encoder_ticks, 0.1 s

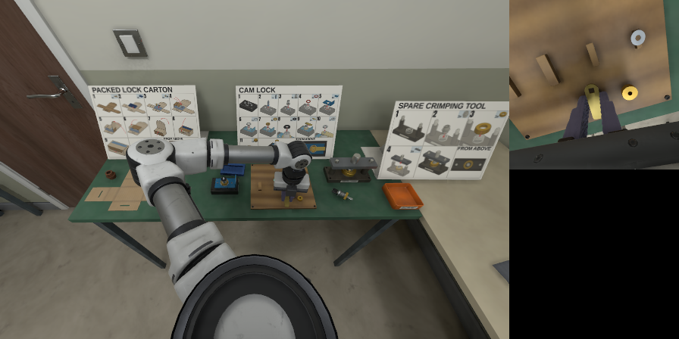R joints -43 90 104 121 96 78 -74, 626 -121 20, -1 0 -100, -10 -100 0, 17. Torso joints 646. Base. Head 0 50. Camera 247 0 633, 64 0 -77, 0 -100 0
1564,3076,3226,3429,3146,2941,1206,17,646,0,0,2048,2047,2616

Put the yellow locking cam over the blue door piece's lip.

1544,3099,3189,3441,3108,2960,1153,0,646,0,0,2048,2047,2616
